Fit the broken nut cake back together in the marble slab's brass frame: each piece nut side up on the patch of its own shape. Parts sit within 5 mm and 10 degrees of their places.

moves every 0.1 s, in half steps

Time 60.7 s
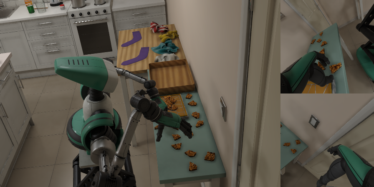C533 R505705480502600500598498517096t515488623i521606624m504606625r487607622l472604602e440721438 L489798624501600499460502592038t515479624i524427625m506427625r490460566l479461560e413734692

L494516477499512502500
L498508493
hold
hold
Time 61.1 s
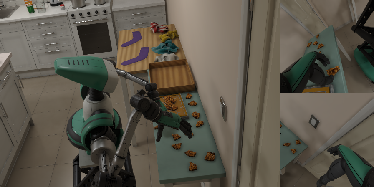C533 R504705480502600500598498517096t515488623i521606624m504606625r487607622l472604602e440721438 L488801621500600498465502594038t515479624i524427625m506427625r490460566l479461560e415736692

L500500500
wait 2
L498508499
L498516501500502500500
L499522502
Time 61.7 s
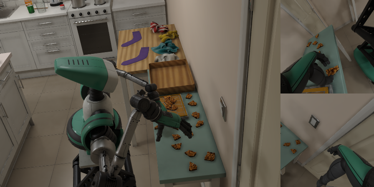C533 R504705480502600500598498517096t515488623i521606624m504606625r487607622l472604602e440721438 L488802621500600498465502594038t515479624i524427625m506427625r490460566l479461560e415736692

L501522502t500497500i500503500m500503500
L500518500t500495500i500505500m500505500
L500512500t500495500i500505500
Lt500495500i500505500m500505500
